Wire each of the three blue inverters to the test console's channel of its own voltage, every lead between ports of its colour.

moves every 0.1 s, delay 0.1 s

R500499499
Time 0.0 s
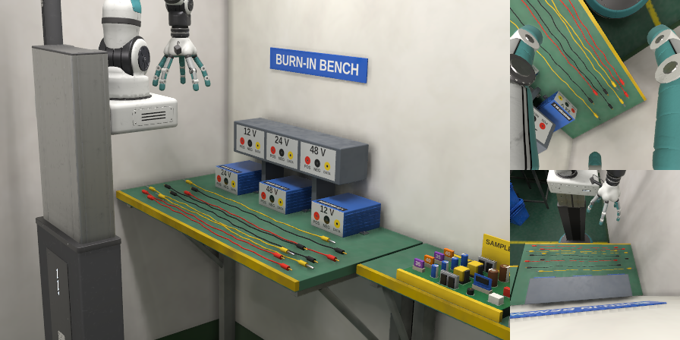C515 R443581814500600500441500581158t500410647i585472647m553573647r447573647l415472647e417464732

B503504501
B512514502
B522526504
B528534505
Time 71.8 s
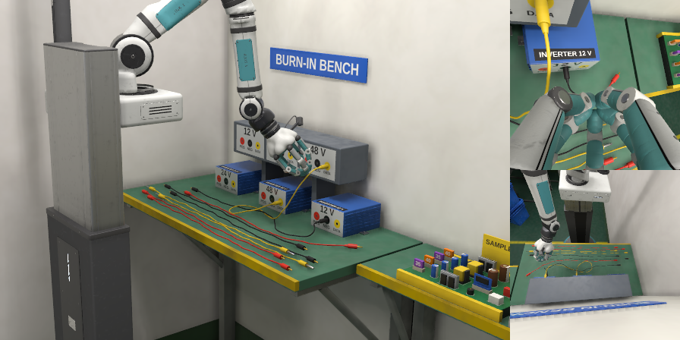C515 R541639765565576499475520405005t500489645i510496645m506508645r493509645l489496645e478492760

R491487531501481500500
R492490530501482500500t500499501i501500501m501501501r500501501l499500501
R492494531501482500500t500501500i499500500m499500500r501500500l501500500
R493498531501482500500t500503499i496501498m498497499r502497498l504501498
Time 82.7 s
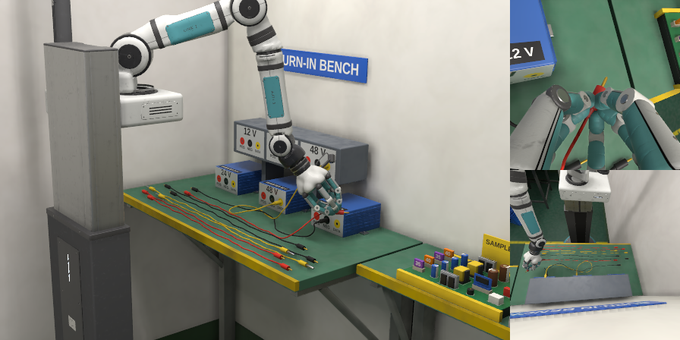C515 R562663746564577491463520409008t500488645i510497645m506509645r494511646l488494645e496518750

R477461528500489500500
R479463531500488500500
R481464533500486501500
R482467536500484501500
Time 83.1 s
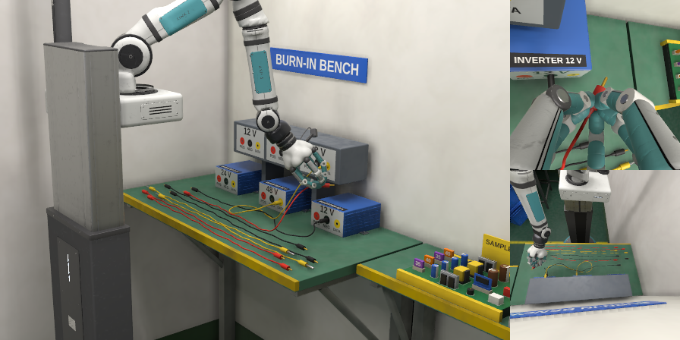C515 R552646760564576502480519404008t500488645i510497645m506509645r494511646l488494645e487501754

R483471539501483500500
R484476541501482500500
R484481542500482501500
R482488542500481501500
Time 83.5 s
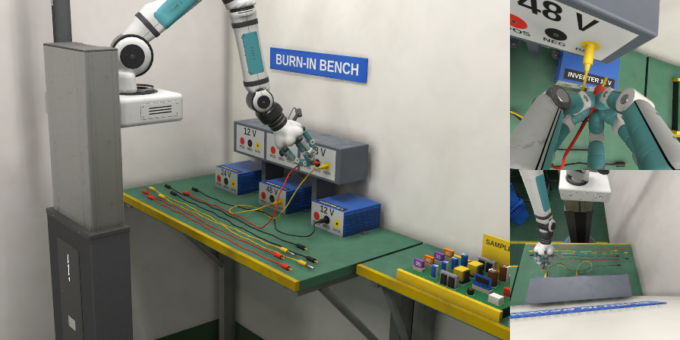C515 R544634778561577519506519402008t500488645i510497645m506509645r494511646l488494645e476490758

R482496541500481500500
R485508537501483500500
R489517532501486500500
R496520522501491500500
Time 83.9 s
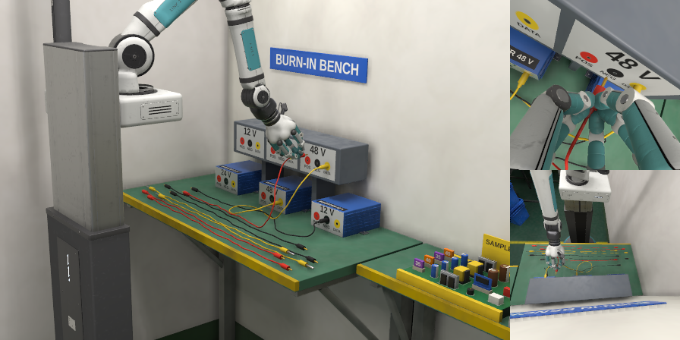C515 R537635796554577534531519407008t500488645i510497645m506509645r494511646l488494645e473488764

R501517511
R501510503500499500500
hold
hold
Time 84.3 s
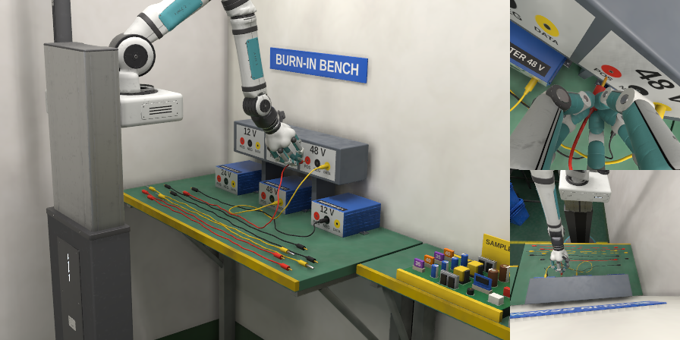C515 R537641801552577537536519409008t500488645i510497645m506509645r494511646l488494645e478495768

hold
R502498500501500500500
R505497501
R505498501
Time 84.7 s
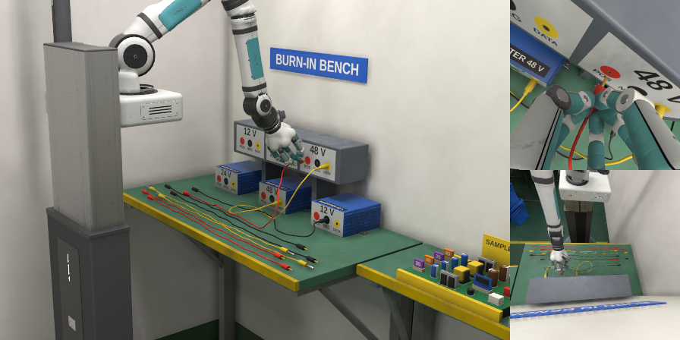C515 R538640801552577537536520409008t500488645i510497645m506509645r494511646l488494645e478495768

R504499502
R504499503
R505499504
R506499504
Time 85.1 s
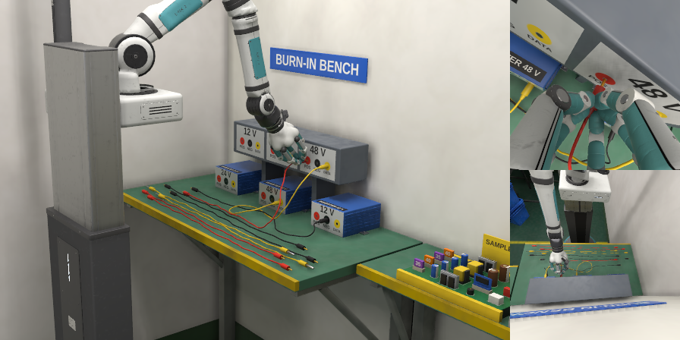C515 R540640803552577537536520409008t500488645i510497645m506509645r494511646l488494645e478495768

R507498505r503493497
R507497504
R507496504
R507496505l506504497
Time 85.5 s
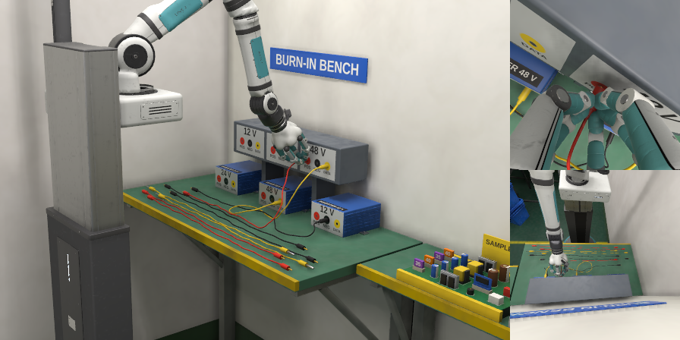C515 R543640804551577537536520409009t500488645i509497645m506509645r493512646l487494646e479496769

R507496505
R507496504
R506497504501499499500t500501500i499500499m500498499r503496497l505503497
hold
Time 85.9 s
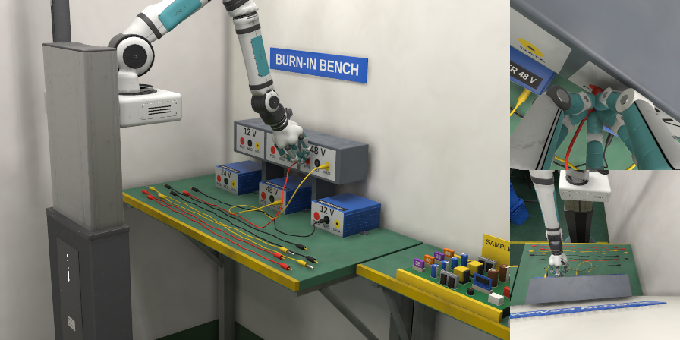C515 R543639805551578537536520409009t500489645i509497645m505509645r491512647l485494647e478495769

Rl506502497
Rt500501499
R504499502t500499500i501500500m501500500r503496498l505501498
R502499500t500494501i506498501m504504501r500501499l500500499
R500500499t500492501i509497502m506507502r498504500l497499500
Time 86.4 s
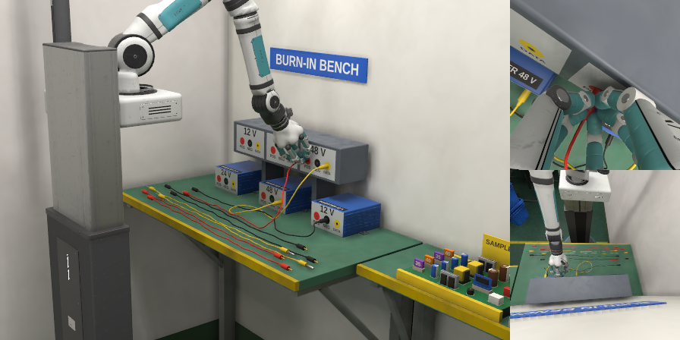C515 R543639805551578537537520409011t500487646i511497645m506510645r490513647l484495647e478495769

R498501498t500493501i509497502m506507502l496499500
R496501496i510496502r497504500
R493499495i510496502m502502500r499502500
R488493496500498500500i509497502
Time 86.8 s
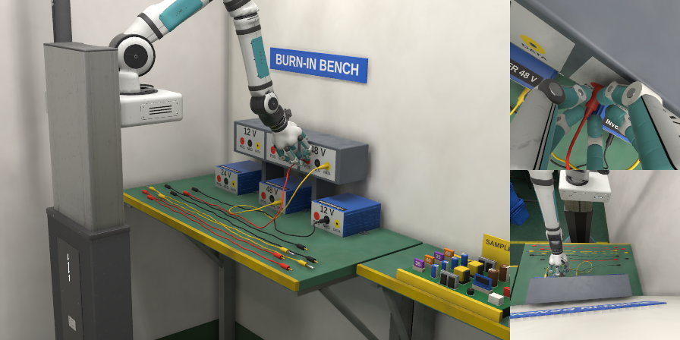C515 R542640804551577538537520409026t500480647i518494646m512517647r488517647l480493647e479495769

R483488499500496500500i504499501
R475487505500491500500i499501500
R467490512500486500500i497501500
R465495517500484500500
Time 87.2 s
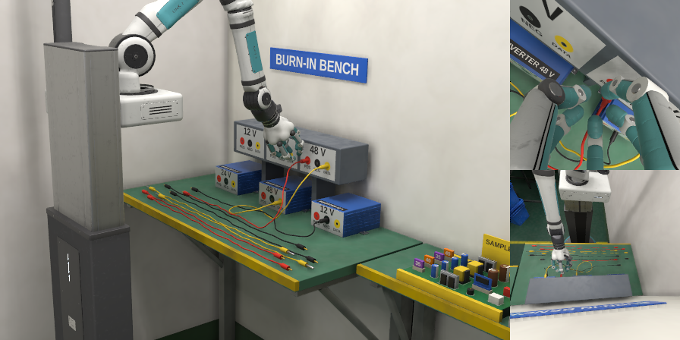C515 R533635806547577543546520413026t500479647i523493647m512517646r488517647l480493647e475491768

R464500520500483500500
R464503521500482500500
R464505521501482500500
R465507521501482500500
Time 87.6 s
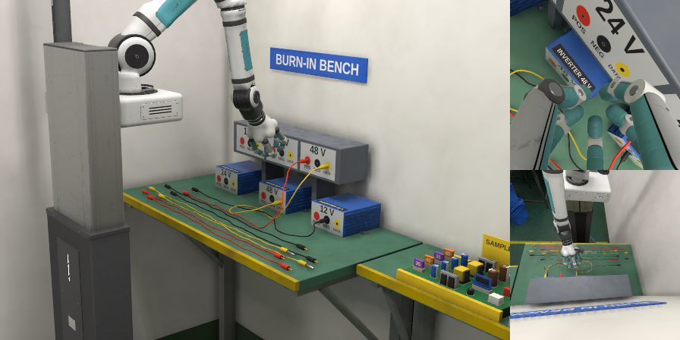C515 R517636815535577553567519428026t500479647i521493647m512517646r488517647l480493647e472489770

R466509521500482501500
R466510521500482501500
R466512521501482500500
R466514522501482500500
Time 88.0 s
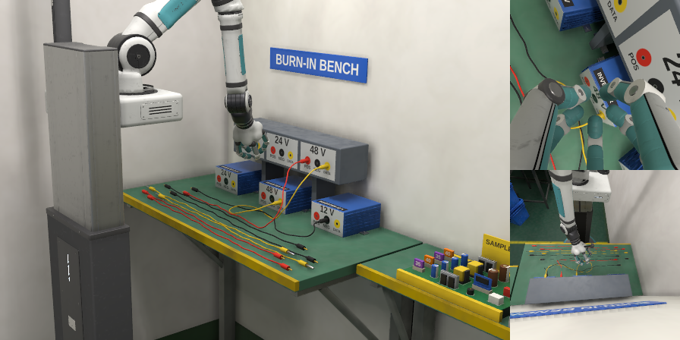C515 R501640825519577561584520449026t500479647i521493647m512517646r488517647l480493647e472492776

R467515522500482500500
R467516522500482500500
R467517522501482500500
R467519521501482500500
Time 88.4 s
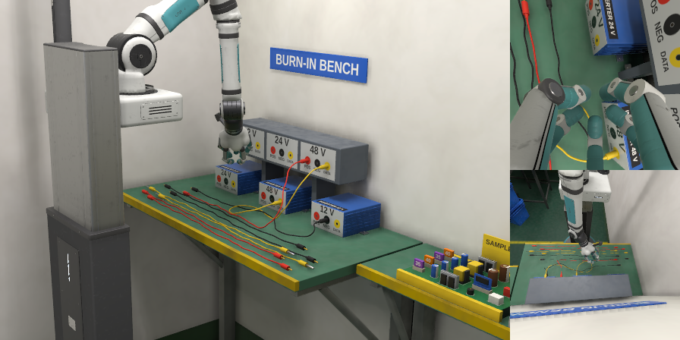C515 R486648836502577564595519474026t500479647i521493647m512517646r488517647l480493647e472498785

R467520521500482500500
R467522521500482501500
R467523522500482501500
R467524522500483500500
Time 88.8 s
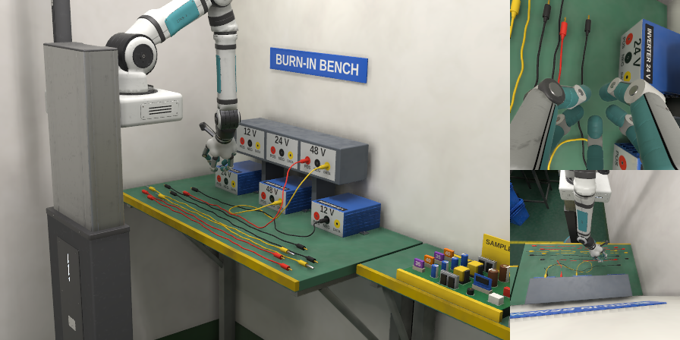C515 R471658846484577562598520501026t500479647i521493647m512517646r488517647l480493647e471507796

R467525521501483500500
R470526519501483500500
R473524517500485500500
R479519514500489500500
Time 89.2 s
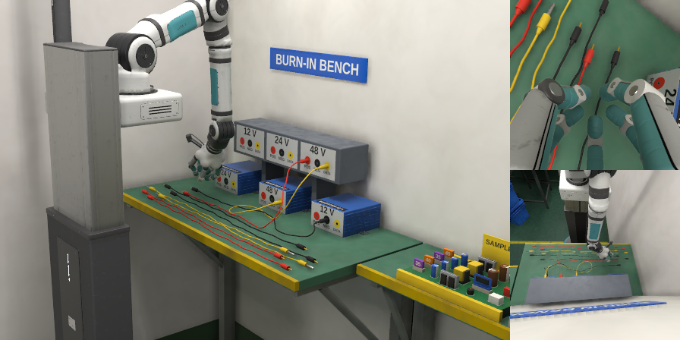C515 R457669856469577556595520526026t500479647i521493647m512517646r488517647l480493647e468519808

R485513509501492500500
R493506504
R498501500500499500500
hold
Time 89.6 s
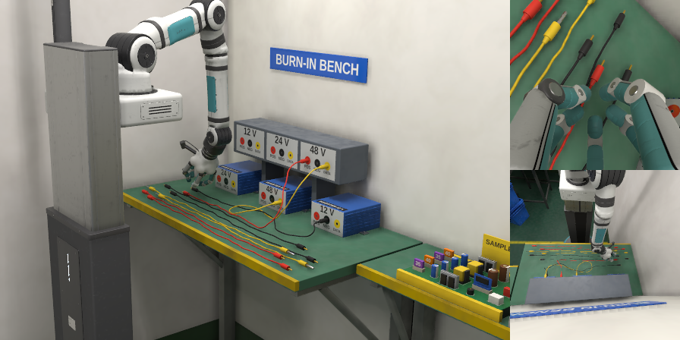C515 R451675860463577553591519535026t500479647i521493647m512517646r488517647l480493647e465526813

hold
R496500504
R492502509
R489505513
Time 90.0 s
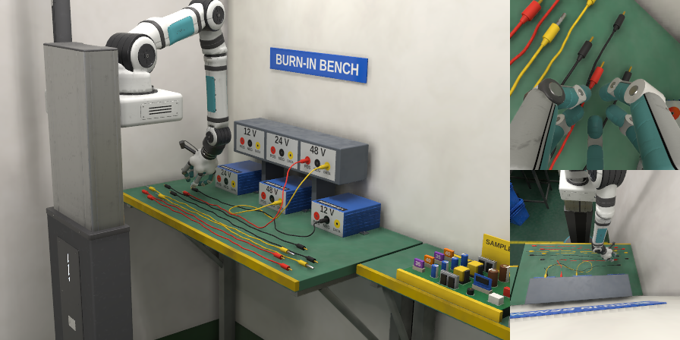C515 R450675861463577553591520535026t500479647i521493647m512517646r488517647l480493647e464526814

R487508515500499500500
R487514515
R488518514
R492519509
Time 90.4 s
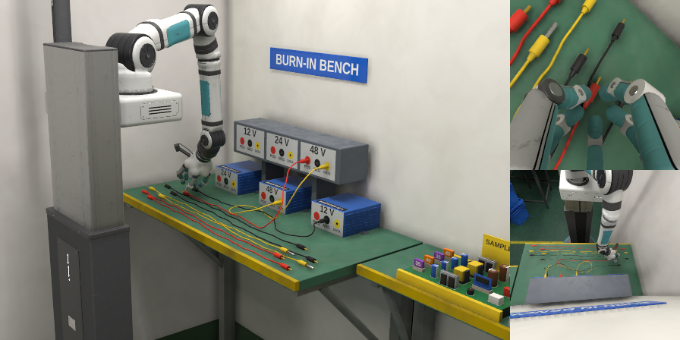C515 R445680868463577552591520536026t500479647i521493647m512517646r488517647l480493647e459531819

R496518505
R498514501
R499509499t500502500i498501500m499499501r501498500l502501500
R500504498t500506500i494502500m497496501r503495500l505502500
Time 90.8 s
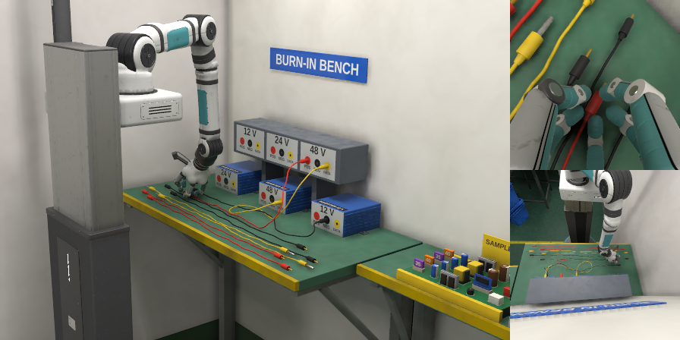C515 R443688871463577552591520536026t500479647i521493647m512517646r488517647l480493647e457539821

R500502498m497495500l504502500
R500502498t500506499i494502499m496495499r499500500l504502500
R501502498t500505499i494502499m496495499l504503500
Rt500504500m497496500l504503500
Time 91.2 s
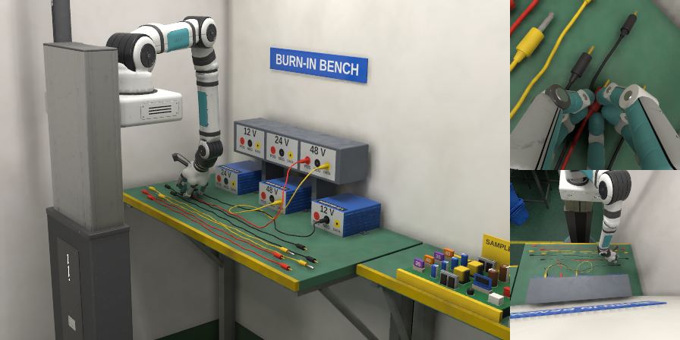C515 R443689870463577552591520536014t500486646i514495647m509512647r492514646l486494646e458540821

R500501498t500502499i496501498m498497498r501496499l502503498
R500498498t500505497i493502496m496494496r503492498l506504496
R500494498t500506497i492503496m495493496r504491498l507504496
R500488498r503492497
